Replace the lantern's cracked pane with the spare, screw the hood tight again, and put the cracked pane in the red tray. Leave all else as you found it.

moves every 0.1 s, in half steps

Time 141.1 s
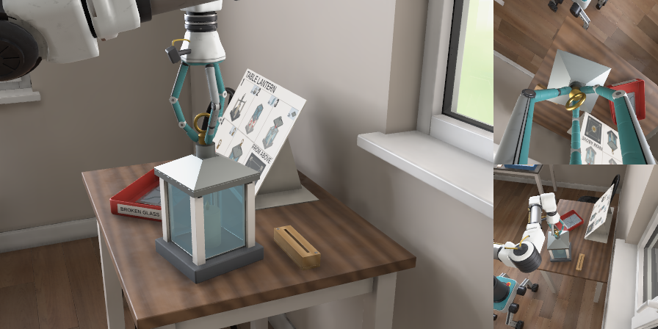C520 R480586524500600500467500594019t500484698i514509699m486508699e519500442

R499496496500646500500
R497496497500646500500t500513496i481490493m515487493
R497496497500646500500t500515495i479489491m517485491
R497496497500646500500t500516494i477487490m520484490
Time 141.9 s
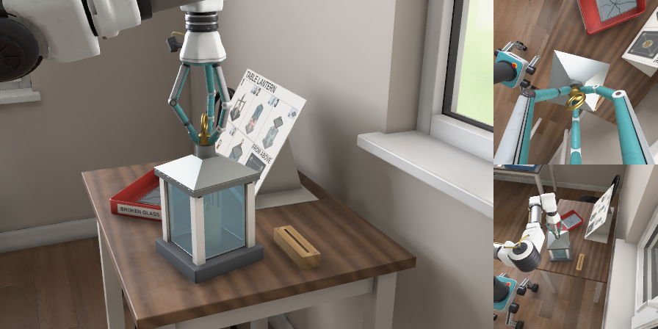C520 R480586524500600500594501534019t500484698i514509699m486508699e519498442

R497496497500638500500t500516495i479488491m519485491
R497496497502600499500t500517494i477487490m520484490
R497496497502556499500
Rt500513495i481489492m516486492
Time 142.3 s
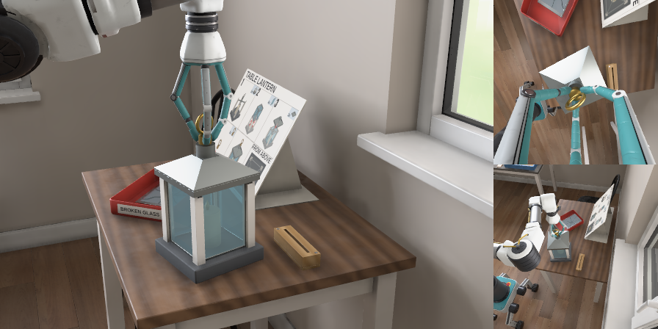C520 R480586524500600500593500463019t500484698i514508699m487508699e519497441

Rt500510497i485491494m512488494
hold
Rt500513496i482490493m515487493
Rt500506498i491495497m508493497
Rt500500499i500500501m501500500
R495496497500494500500t500499500i501500500m499500500
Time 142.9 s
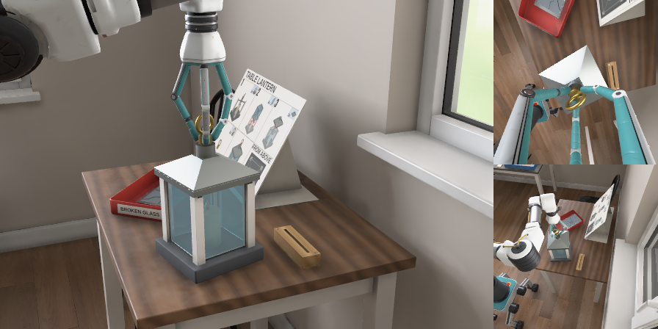C520 R480586524500600500592500460022t500482698i515509700m486509699e518497441

R497496499500484500500t500499500i501501500m499500500
R497498499500460500500t500498500i501501499m498500499
R497498499500428500500t500497500i502501499m498501499
R497498497500396500500m497501499
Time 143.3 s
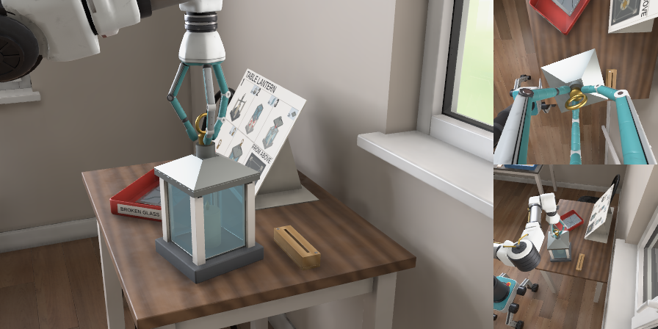C520 R479586524500600500599500486027t500480698i517511699m483510698e519497442

R499496496500374500500i503501500m497502500
R499496496500362500500t500498501m497502501
R499496498500356500500t500498501
R499496498500354500500t500498501i502500501e503514501
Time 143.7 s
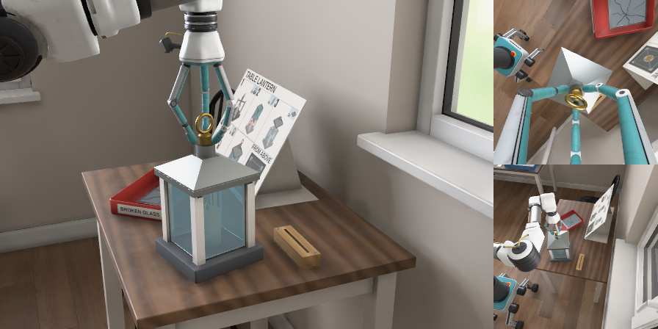C520 R479586524500600500581500559033t500477699i519511699m480512699e519498442

R499498498500354500500
R499498496500354500500t500499500
R499498496500354500500
R497496499502354499500
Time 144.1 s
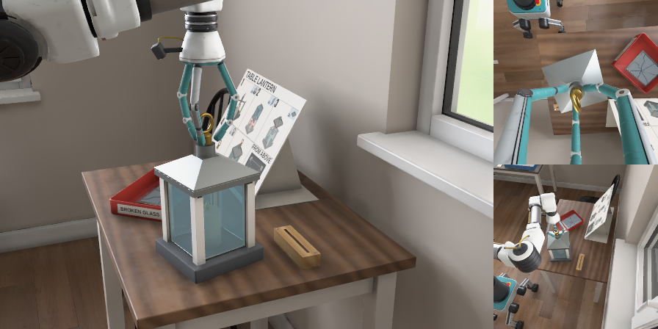C520 R480586524500600500521501598034t500476699i521512700m480512699e519500442

R497496499502354499500
R497498499500352500500
R497498497500352500500
R497498497500354500500
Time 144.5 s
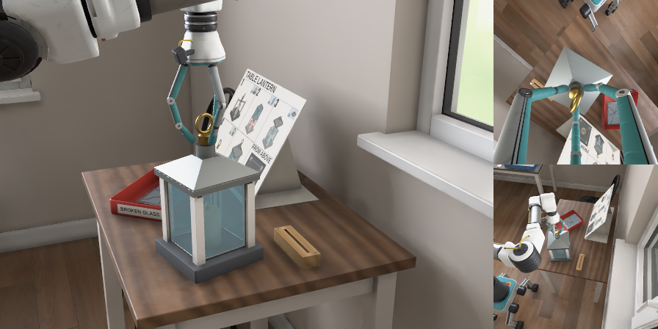C520 R479586524500600500433500574034t500476699i521512700m480512699e519500442

R499496496500354500500
R499496496500354500500
R499498498500354500500
R497498499500354500500
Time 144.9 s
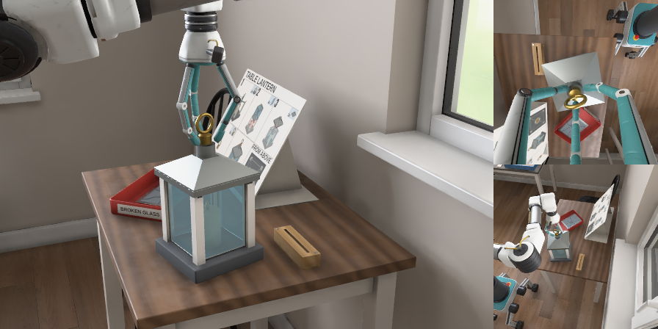C520 R479586524500600500400500501034t500476699i521512700m480512699e519500442

R497498499502354499500e502510499
R499496496502352499500
R499496496502352499500
R499496496500354500500
